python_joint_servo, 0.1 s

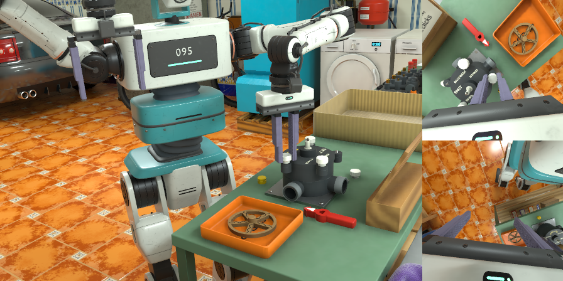R joints -9 132 45 121 -39 91 -128, 290 -235 308, 0 0 -100, 0 100 0, 128. L joints 103 32 -100 98 101 -85 -123, 462 126 113, 0 0 -100, -13 -99 0, 25. Torso joints 360. Camera 1325 -416 528, -87 35 -34, 40 91 -7
right.servo_j([-0.150, 2.295, 0.786, 2.119, -0.680, 1.585, -2.229])
right.gripper.move(0.128)
left.servo_j([1.801, 0.559, -1.752, 1.713, 1.758, -1.487, -2.140])
left.gripper.move(0.025)
torso.move(0.360)

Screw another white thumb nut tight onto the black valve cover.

left.servo_j([1.790, 0.562, -1.737, 1.718, 1.746, -1.494, -2.588])
left.gripper.move(0.000)
